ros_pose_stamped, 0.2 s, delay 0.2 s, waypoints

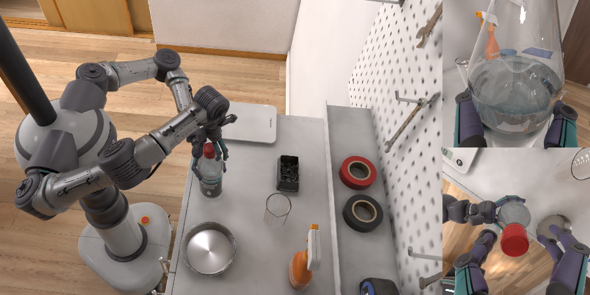R 390 8 240, 1 0 -100, 68 -74 0, 61, tips 0 -35 96, 8 44 94, -8 31 97. L 386 -1 128, 48 -86 -17, -87 -49 0, 60, tips 0 33 96, 8 -38 98, -8 -38 97. Camera 462 -508 997, -5 57 -82, 99 11 1
right_pose: {position: {x: 0.3905, y: 0.0079, z: 0.2398}, orientation: {x: 0.931, y: 0.364, z: 0.004, w: 0.001}}
right_gripper: {position: 0.0608}
right_thumb: {thumb_x: 0.0000, thumb_y: -0.0347, thumb_z: 0.0959}
right_index: {index_x: 0.0076, index_y: 0.0436, index_z: 0.0936}
right_middle: {middle_x: -0.0076, middle_y: 0.0312, middle_z: 0.0968}
left_pose: {position: {x: 0.3859, y: -0.0007, z: 0.1278}, orientation: {x: 0.660, y: -0.387, z: 0.556, w: 0.324}}
left_gripper: {position: 0.0600}
left_thumb: {thumb_x: 0.0000, thumb_y: 0.0331, thumb_z: 0.0962}
left_index: {index_x: 0.0076, index_y: -0.0384, index_z: 0.0979}
left_middle: {middle_x: -0.0076, middle_y: -0.0379, middle_z: 0.0969}

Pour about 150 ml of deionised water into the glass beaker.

right_pose: {position: {x: 0.3877, y: 0.0069, z: 0.2404}, orientation: {x: 0.956, y: 0.293, z: -0.001, w: 0.000}}
right_gripper: {position: 0.0532}
right_thumb: {thumb_x: 0.0000, thumb_y: -0.0336, thumb_z: 0.0960}
right_index: {index_x: 0.0076, index_y: 0.0316, index_z: 0.0966}
right_middle: {middle_x: -0.0076, middle_y: 0.0315, middle_z: 0.0969}
left_pose: {position: {x: 0.3863, y: -0.0013, z: 0.1279}, orientation: {x: 0.664, y: -0.382, z: 0.555, w: 0.323}}
left_gripper: {position: 0.0460}
left_thumb: {thumb_x: 0.0000, thumb_y: -0.0032, thumb_z: 0.0867}
left_index: {index_x: 0.0076, index_y: -0.0197, index_z: 0.0992}
left_middle: {middle_x: -0.0076, middle_y: 0.0019, middle_z: 0.0899}
